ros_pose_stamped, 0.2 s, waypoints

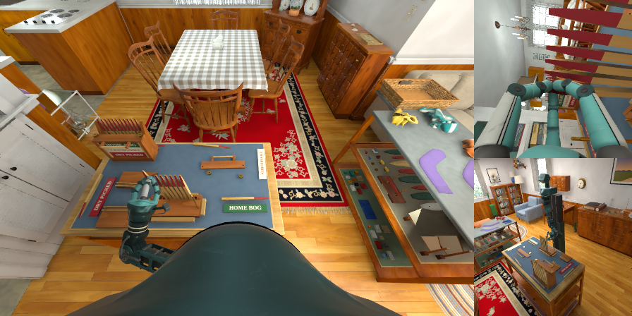R 414 349 1100, 100 9 -1, -5 39 -92, 7, tips 0 -9 150, 7 4 151, -16 9 154. Base. Camera 103 1 1679, 59 1 -81, 1 -100 0
pose: {position: {x: 0.4139, y: 0.3488, z: 1.1000}, orientation: {x: -0.418, y: 0.575, z: -0.360, w: 0.604}}
gripper: {position: 0.0074}
thumb: {thumb_x: 0.0000, thumb_y: -0.0095, thumb_z: 0.1499}
index: {index_x: 0.0074, index_y: 0.0043, index_z: 0.1515}
middle: {middle_x: -0.0155, middle_y: 0.0090, middle_z: 0.1536}
base: {forward: 0.0000, left: 0.0000, turn_left: 0.000}

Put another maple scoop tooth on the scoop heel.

pose: {position: {x: 0.4139, y: 0.3480, z: 1.0951}, orientation: {x: -0.419, y: 0.570, z: -0.359, w: 0.608}}
gripper: {position: 0.0004}
thumb: {thumb_x: 0.0000, thumb_y: -0.0066, thumb_z: 0.1485}
index: {index_x: -0.0017, index_y: -0.0005, index_z: 0.1463}
middle: {middle_x: -0.0013, middle_y: 0.0009, middle_z: 0.1465}
